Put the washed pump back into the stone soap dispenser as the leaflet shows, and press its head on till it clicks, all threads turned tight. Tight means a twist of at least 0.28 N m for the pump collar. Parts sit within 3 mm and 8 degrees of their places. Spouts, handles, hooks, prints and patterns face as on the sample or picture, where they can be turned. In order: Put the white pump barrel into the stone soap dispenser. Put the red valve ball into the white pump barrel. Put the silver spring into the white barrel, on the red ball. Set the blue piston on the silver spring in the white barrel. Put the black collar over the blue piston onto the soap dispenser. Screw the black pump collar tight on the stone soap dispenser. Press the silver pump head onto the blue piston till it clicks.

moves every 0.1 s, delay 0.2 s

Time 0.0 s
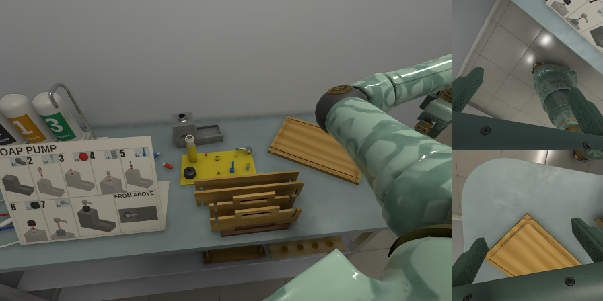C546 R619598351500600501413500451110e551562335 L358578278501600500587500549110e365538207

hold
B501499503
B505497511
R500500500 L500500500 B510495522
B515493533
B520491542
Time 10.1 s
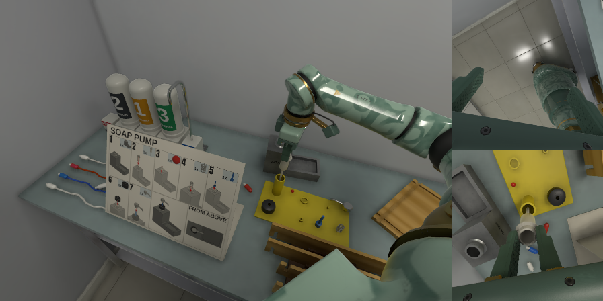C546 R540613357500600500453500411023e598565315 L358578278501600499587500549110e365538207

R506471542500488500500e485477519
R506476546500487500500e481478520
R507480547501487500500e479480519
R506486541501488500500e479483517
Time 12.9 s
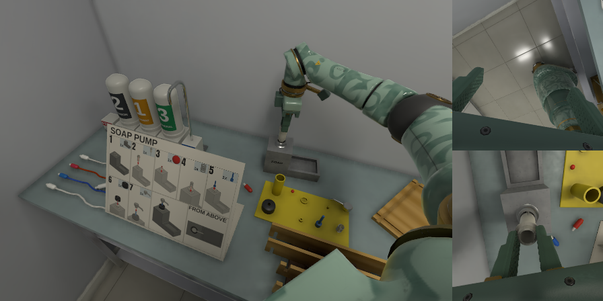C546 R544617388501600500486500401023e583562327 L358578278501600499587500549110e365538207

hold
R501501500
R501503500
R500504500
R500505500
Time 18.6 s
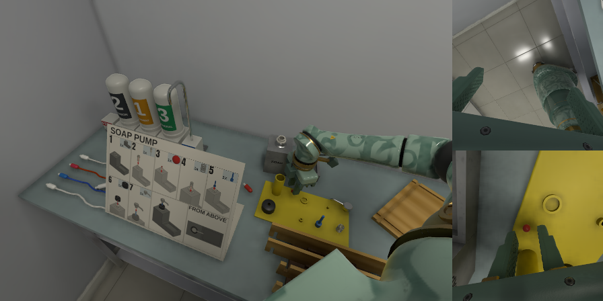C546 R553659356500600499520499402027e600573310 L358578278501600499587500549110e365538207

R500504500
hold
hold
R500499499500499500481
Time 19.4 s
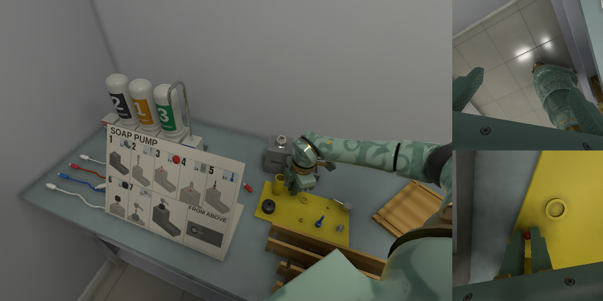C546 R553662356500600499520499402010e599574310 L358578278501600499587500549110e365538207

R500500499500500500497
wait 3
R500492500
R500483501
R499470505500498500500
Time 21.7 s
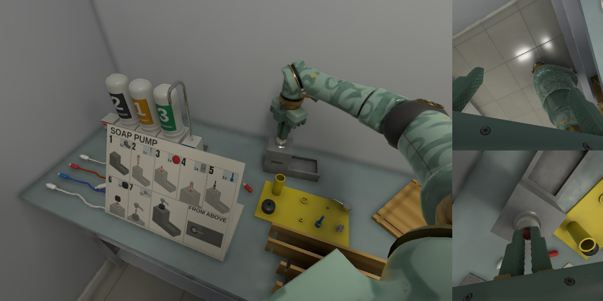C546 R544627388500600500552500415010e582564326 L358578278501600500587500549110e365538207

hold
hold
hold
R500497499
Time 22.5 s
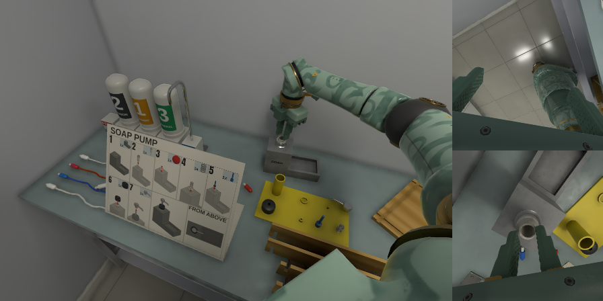C546 R544625387500600500553500415023e582564326 L358578278501600499587500549110e365538207

R523498462500487500500
R526504455499487500500
R526508453499487500500
R526510454499488500500
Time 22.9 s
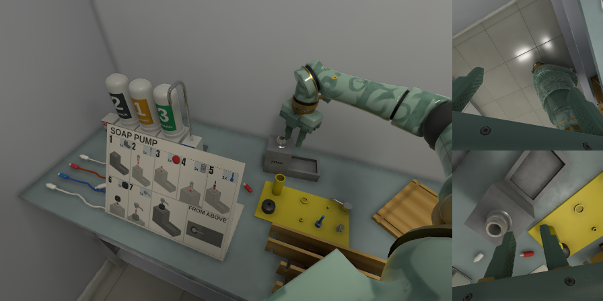C546 R551623375500600500566500425033e594560320 L358578278501600499587500549110e365538207

R526512454500488500500
R526513454500488501500
R526515454499488501500
R526517456499489500500
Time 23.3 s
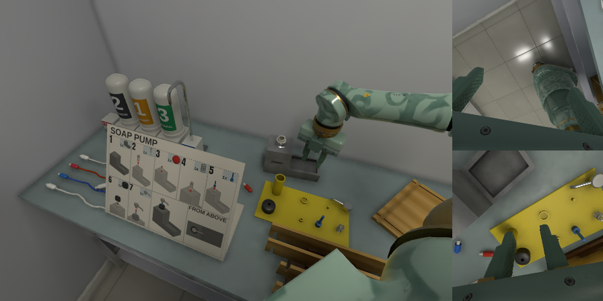C546 R562628356500600501578500438033e609551308 L358578278501600499587500549110e365538207

R525519456499489500500
R524522457499488500500
R523525459499488500500
R521528463500488500500
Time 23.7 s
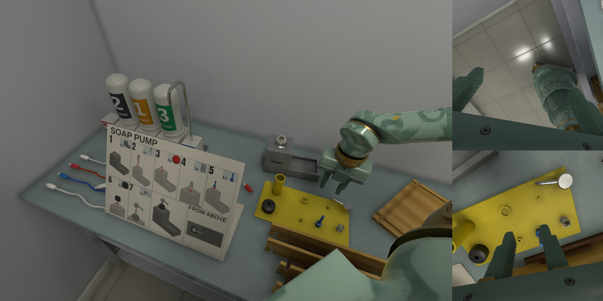C546 R574637335500600500588500453033e617536299 L358578278501600500587500549110e365538207

R518530470500489500500
R512528480500492500500
R506522490500496500500
R502513496
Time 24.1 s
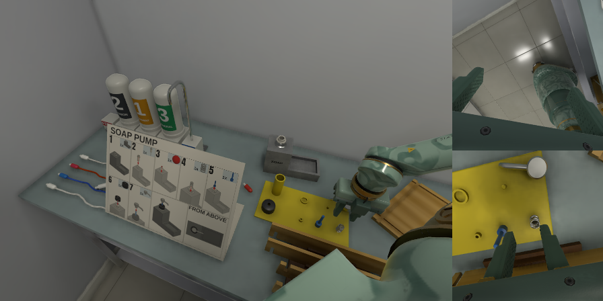C546 R581649323500600500594500467033e617536298 L358578278501600500587500549110e365538207

R500505499
R499501500500500500500
hold
hold
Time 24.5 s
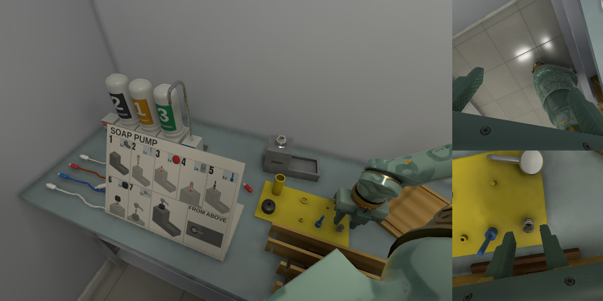C546 R581652322500600500595500468033e617538299 L358578278501600500587500549110e365538207

hold
R501503500
R502508499
R502513499
R501514499
R500511499
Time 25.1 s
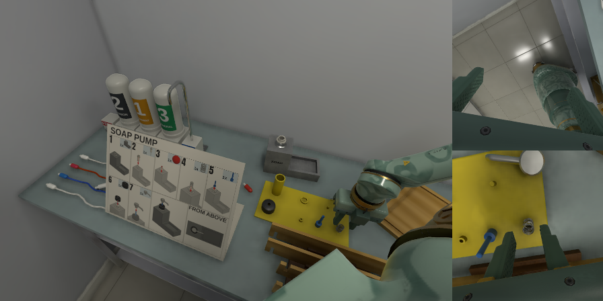C546 R582654322500600500595500468033e617540299 L358578278501600500587500549110e365538207

R500507499
hold
hold
hold
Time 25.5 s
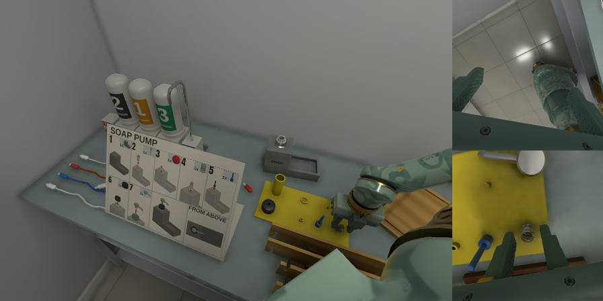C546 R582659322500600500595500468033e616544300 L358578278501600499587500549110e365538207

R500499500500500500478
hold
hold
hold
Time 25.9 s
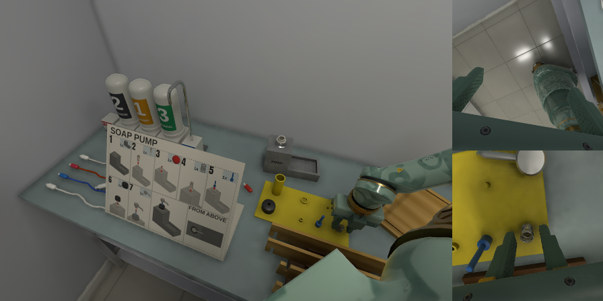C546 R582659322500600500595500468016e616543300 L358578278501600499587500549110e365538207

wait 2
R501493500
R500485502
R497474510500497500500
R493467520500493500500
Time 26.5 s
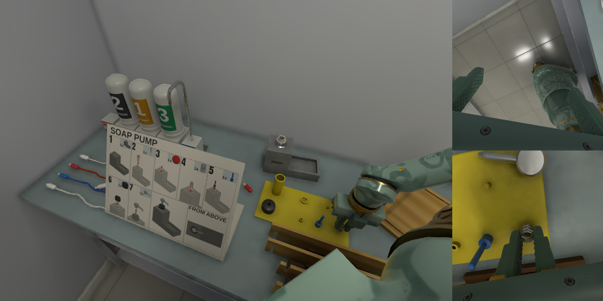C546 R582656322500600500595500468016e616541299 L358578278501600499587500549110e365538207

R488464532500491500500
R485467540500491500500
R482472545500491500500
R481474546500491500500
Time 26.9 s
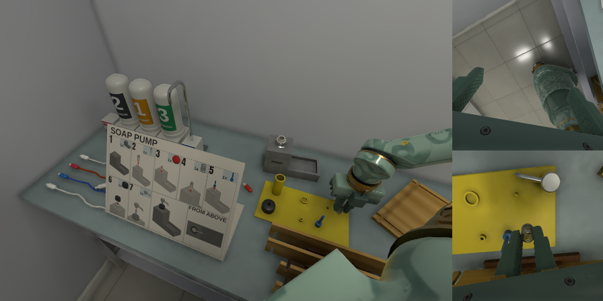C546 R578642334500600500598500479016e617537299 L358578278501600500587500549110e365538207

R480476547500490500500
R478477547500490500500
R477478547500490500500
R476479546501489500500e476527525
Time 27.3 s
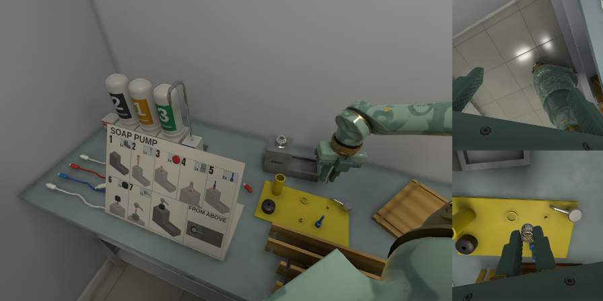C546 R569632353499600499600500493016e613546304 L358578278501600499587500549110e365538207

R474480546501488499500
R472480545501487499500
R469481543500486500500
R468483540500485500500
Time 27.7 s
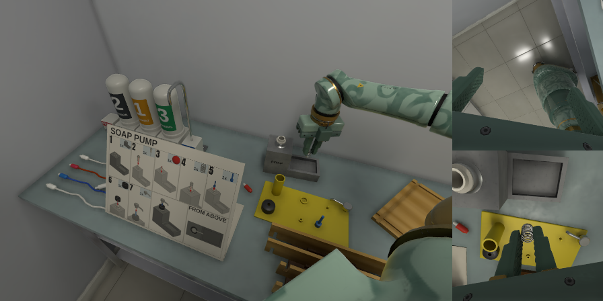C546 R558623373500600499600500510016e601557315 L358579278500600499587500549110e365538207

R470490532501484499500
R473497523501484499500
R483505513501488500500
R493510505501494500500
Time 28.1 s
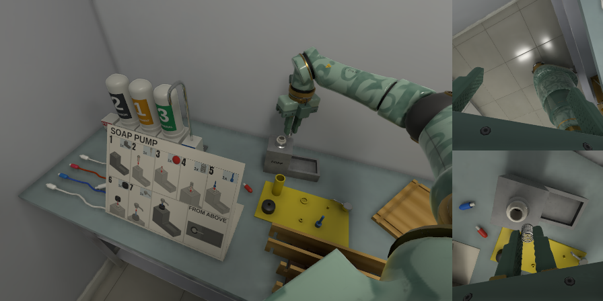C546 R547619385500600499596500529016e589559324 L358579278500600499587500549110e365538207

R500509500
hold
hold
hold
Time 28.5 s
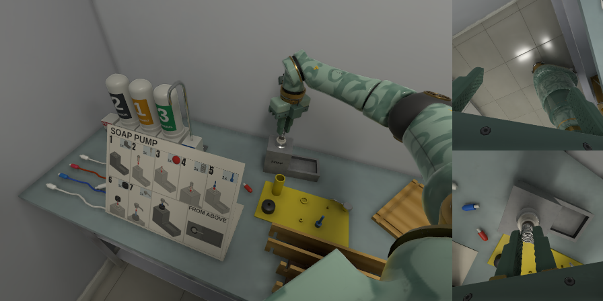C546 R544622388500600500593500537016e583561327 L358578278501600499587500549110e365538207

R500502499
R501504498
R501506499
R501506499
R500507499
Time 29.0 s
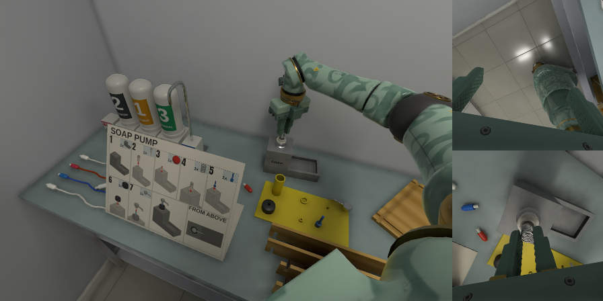C546 R544623387500600500593500537016e583562327 L358579278501600499587500549110e365538207

R500507499
R500507500
R500507500
hold
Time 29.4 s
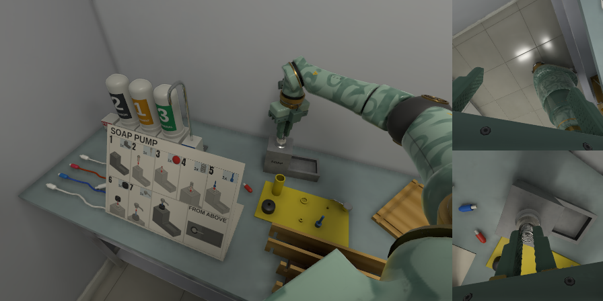C546 R544626387500600500593500537016e583563327 L358579278501600499587500549110e365538207

hold
hold
R501500500
R501500500500500500510
R500500499500500500508
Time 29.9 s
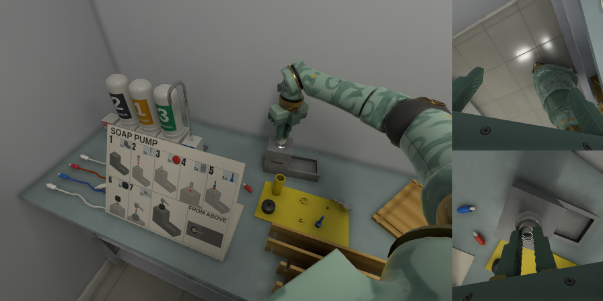C546 R544627387500600500593500537016e582563326 L358579278501600499587500549110e365538207

hold
hold
R501498500
R501494500
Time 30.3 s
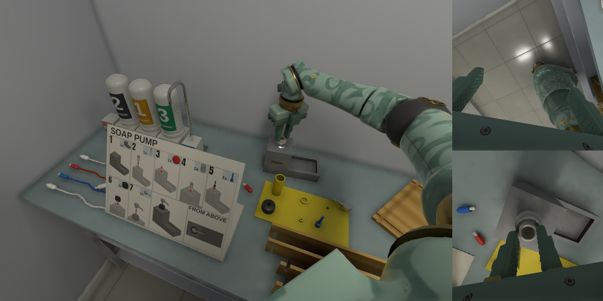C546 R544628387500600500593500537024e582564326 L358579278501600499587500549110e365538207

R501489499500499500500
R504487491500494500500
R509488482500488500500
R516494470500484500500
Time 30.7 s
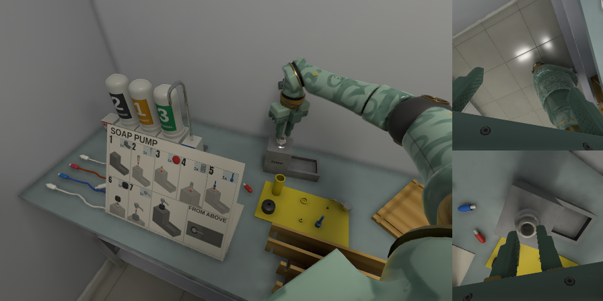C546 R545624386500600500592500540024e585562326 L358579278501600499587500549110e365538207

R520500460500483501500
R521506453499484501500
R520509451499485500500
R518511450499486500500
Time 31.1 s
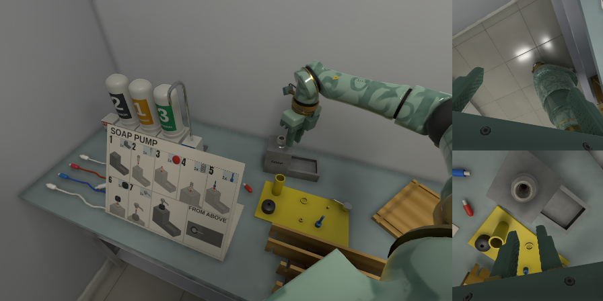C546 R551623374500600501582500557024e595559320 L358579278501600499587500549110e365538207

R517512450499486500500
R517513450499487501500
R517515451500488501500
R516517451500488500500
